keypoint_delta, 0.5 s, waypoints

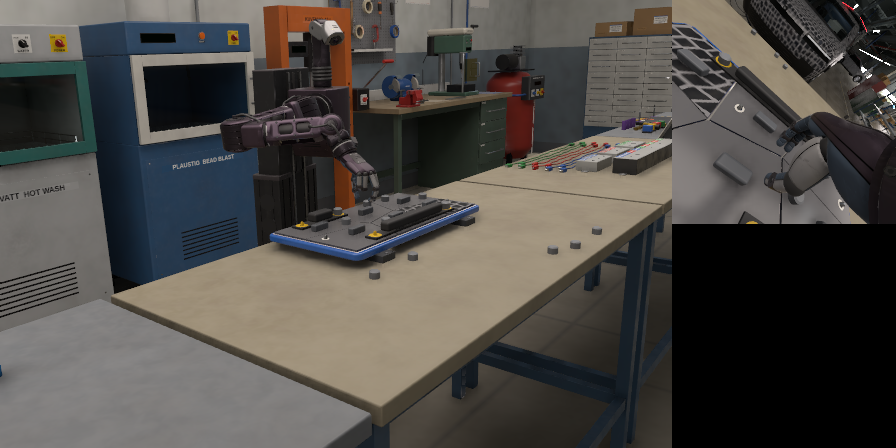R 63 368 1633, 0 100 0, 75 0 -67, 37, tips 13 14 104, 20 64 106, 5 65 105, -8 34 55, -18 33 50. Base. Camera 468, -1 26 97, 100 3 0

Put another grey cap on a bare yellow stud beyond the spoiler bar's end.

R679500437499501505501501494t500499500i500501500m500501500r500500500l500500499 B500500500
